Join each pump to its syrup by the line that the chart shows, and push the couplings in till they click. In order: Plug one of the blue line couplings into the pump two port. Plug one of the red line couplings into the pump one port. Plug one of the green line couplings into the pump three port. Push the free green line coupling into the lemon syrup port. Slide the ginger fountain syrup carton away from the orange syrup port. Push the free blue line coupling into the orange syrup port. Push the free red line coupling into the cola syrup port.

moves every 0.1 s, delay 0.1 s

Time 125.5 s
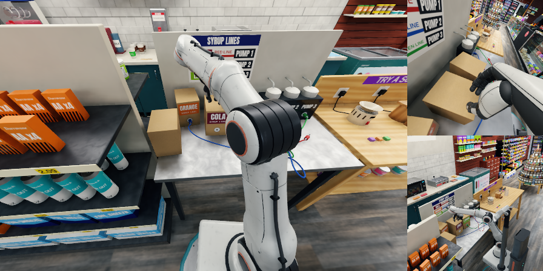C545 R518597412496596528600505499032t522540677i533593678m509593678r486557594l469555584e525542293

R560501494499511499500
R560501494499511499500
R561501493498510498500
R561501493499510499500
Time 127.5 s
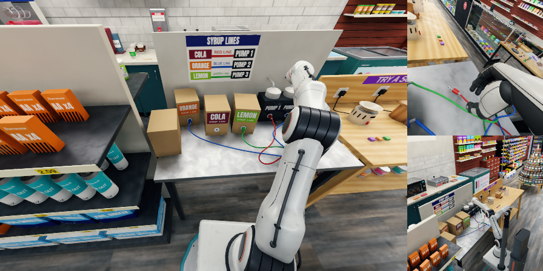C545 R643626394511599511568501426032t522540677i533593678m509593678r486557594l469555584e566561314

R513528498499504500500
R503515499
hold
hold
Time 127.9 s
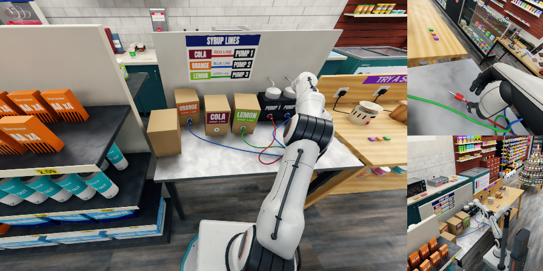C545 R652638393510599508562499422032t522540677i533593678m509593678r486557594l470555584e572569319

R499499499
hold
hold
hold
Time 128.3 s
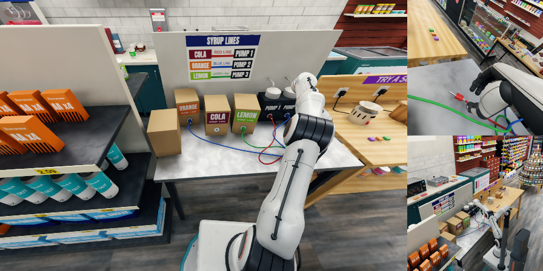C545 R651638393511599508562499422032t522540677i533593678m509593678r486557594l470555584e572569319

R498499500
hold
R499499499
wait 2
R506508501
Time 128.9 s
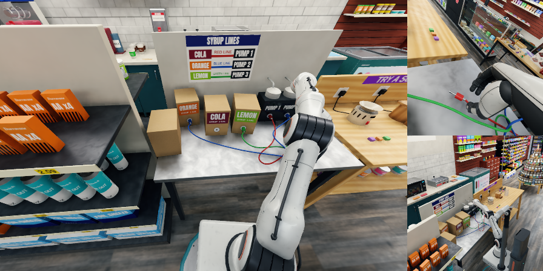C545 R651638393511599508562499422032t522540677i533593678m509593678r486557594l470555584e572569319

R513518504
R514526505500499500500
R510527503
R505523501
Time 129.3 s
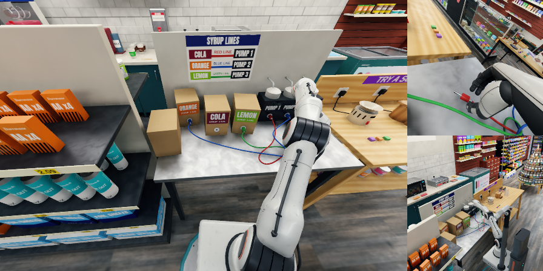C545 R656646395511599507563499422032t522540677i533593678m509593678r486557594l470555584e575574321

R501517500
R499507499
R498502499
hold
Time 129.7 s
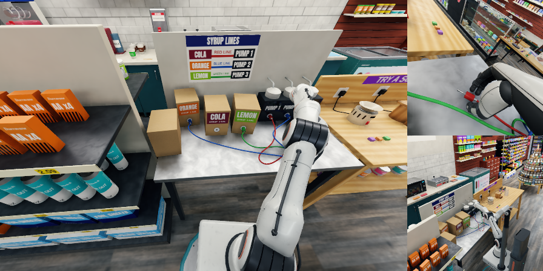C545 R657652395511599508563499422031t522540677i533593678m509592677r486557594l470555584e576576322

hold
Rt500506499i500495500m500496500
hold
Rt500505500i500495500
R498502500t500503500i500495500m500496501
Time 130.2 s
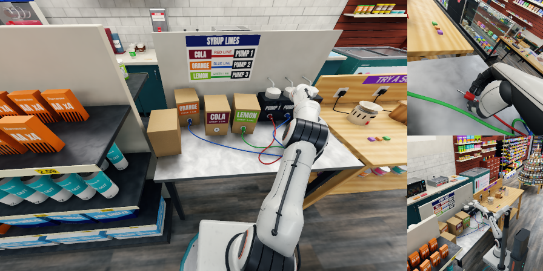C545 R657652395511599508563499422023t522545676i534588678m509589677r486557594l470555584e576576322

Rt500503500i500495500
Rt500499500i500499500m500496501
Ri500501500m500495500
Rm500495500
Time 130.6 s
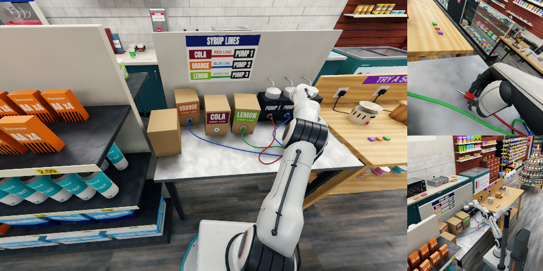C545 R657652395511599508563499422019t521545677i534586678m509585678r486557594l470555584e576576323

Rm500496500
Rm500496501
Rm500496501
Rm500496501
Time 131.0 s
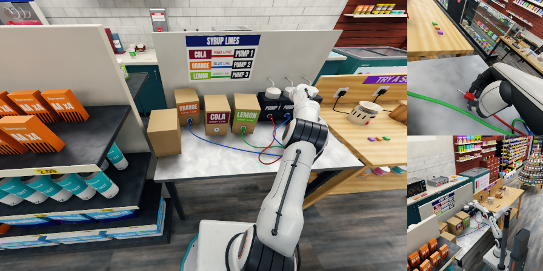C545 R657652395511599508563499422018t522544677i534586678m509580678r486557594l470555584e576576323

Rm500495500
Rt500510497i499495498m499497498r500501499l501500499
Rt501521494i498490497m499493496r500500496l501501496
Rt502528491i498487496m499490494r500500496
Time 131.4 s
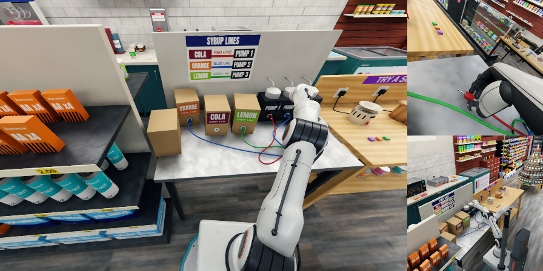C545 R657652395511599508563499422015t522546676i533584678m509578677r486557593l470555584e576576323

Rm499489495r500500496l501501496
R498501499r500500496l501501497
Rm499488495r500500496l501501497
R499500499r500501496l500501497
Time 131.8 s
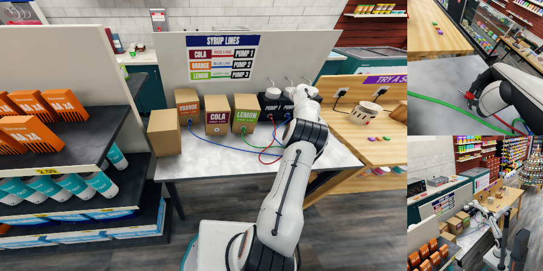C545 R657652395511599508563499422013t522547676i533584678m509578677r486557587l470557578e576576322

Ri498487496r500501496l500501497
R499499499
Rt502526491r499501496l500501497
hold
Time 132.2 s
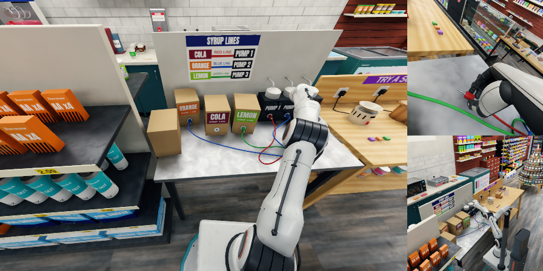C545 R657652395511599508563499422012t522547676i534584678m509578678r487558583l470558575e576576322

hold
Rm499488494r500502499l500501499
R499499499
hold
Rr499502499
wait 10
R498488499
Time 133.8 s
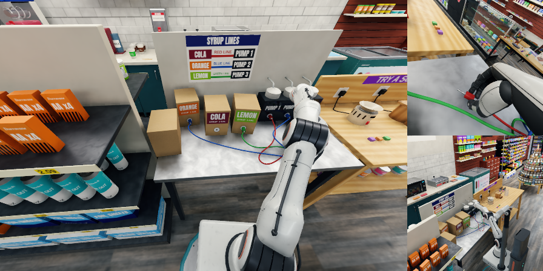C545 R657652395511599508563499422012t521547676i534584678m509578678r485561579l469560572e576576322

R494477498500499500500
R483468496501497500500
R471468493501494500500
R458473491501491500500
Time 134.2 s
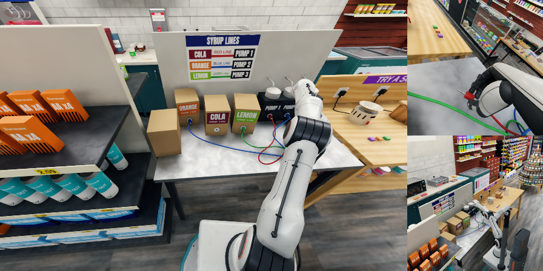C545 R654644395510599509565500424012t521547676i534584678m509578678r485561579l469560572e573571320

R447481489501490501500
R443489488501489502500
R442495488501489502500
R443498488501489503500
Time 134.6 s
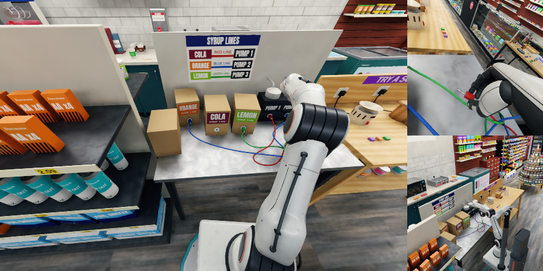C545 R632636391508599513576502435012t521547676i534584678m509578678r485561579l469560572e560552306

R443499488500489503500
R443499487500489503500
R441500487500488503500
R442500488500489503500
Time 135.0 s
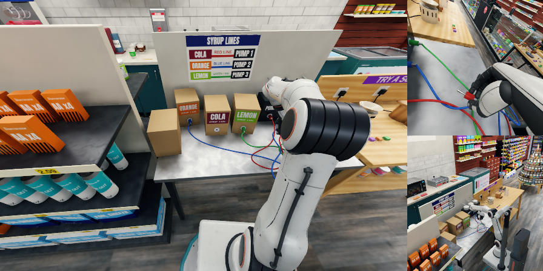C545 R607635386503599516586505449012t521547676i534583678m509578678r485561579l469560572e549541292

R443500488500489503500
R443499488500488504500
R444498487500489504500
R444499488499489503500
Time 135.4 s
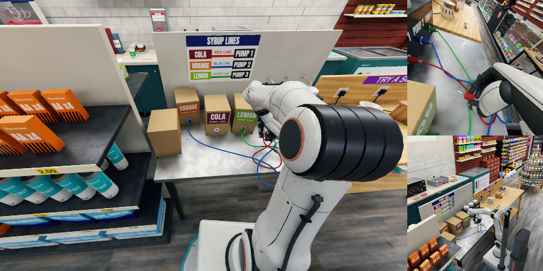C545 R581635381498599517594508466012t520547676i534583678m509579678r485561579l469560572e541536280

R444499487499489503500
R444499486500489504500
R445499486500488504500
R445502486499488504500
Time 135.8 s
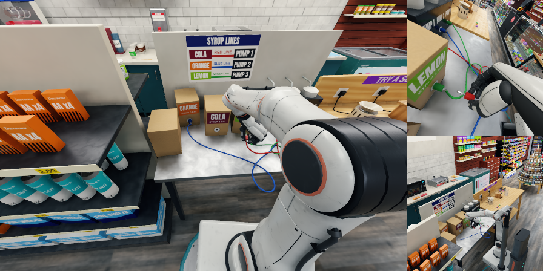C545 R555635376492598516598511482012t520547676i534583678m509579678r485561579l469560572e538534270

R445505487499489504500
R450510492500490504500
R455514498500491504500
R469512509500494503500
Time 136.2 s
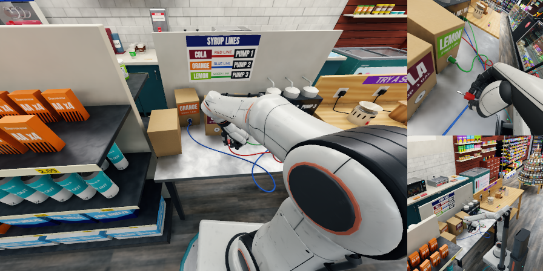C545 R531638371486598514599514499012t520547676i534583678m509579678r485561579l469560572e537533265

R483507517500497502500
R494503513
R499500504500500502500
hold
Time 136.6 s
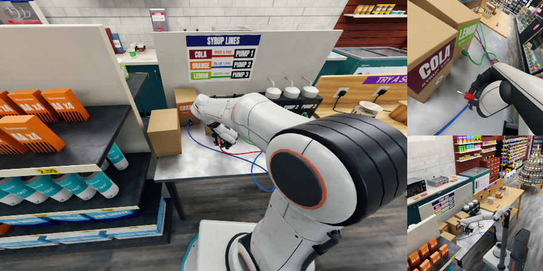C545 R522642375484598513599516505012t520547676i534583678m509579678r485561579l469560572e534534271

R501499499
hold
hold
R502499500
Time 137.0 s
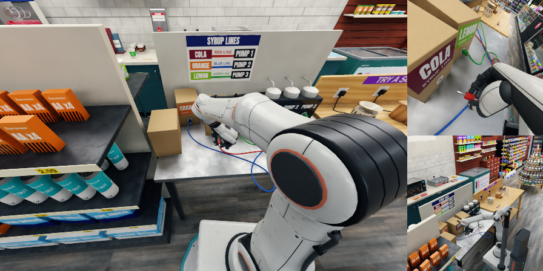C545 R521642375483598513598517505012t520547676i534583678m509579678r485561579l469560572e534534271

hold
hold
R501499499500500500500
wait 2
R500500506499504500500
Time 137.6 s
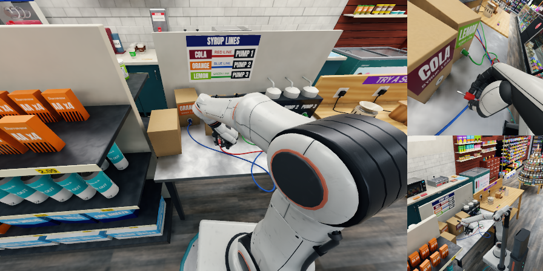C545 R522642375483598513598517506012t520547676i534583678m509579678r485561579l469560572e534534270

R500500513498507500500
R499500518498506500500
R499500518
R500500510500502500500
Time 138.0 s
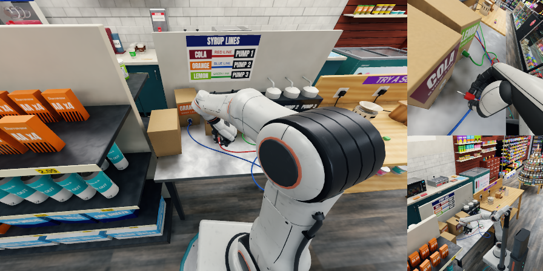C545 R522642380484598512599517498012t520547676i534583678m509579678r485561579l469560572e532536277

hold
hold
hold
R500499500
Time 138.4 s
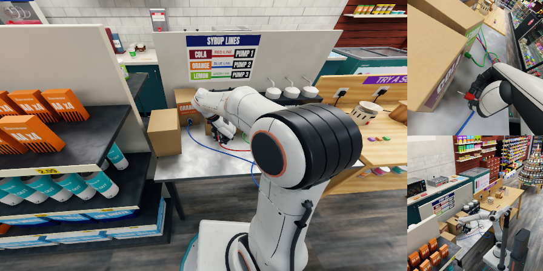C545 R522642383484598512599516497012t520547676i534583678m509579678r485561579l469560572e531537280

R500499504
R500498510501500501500
R500499514
R500499513
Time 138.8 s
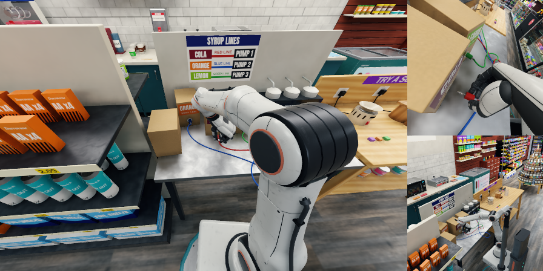C545 R521642385483598513599517497012t520547676i534583678m509579678r485561579l469560572e531537281

R500499511
R500499507
R500499505
R500498504
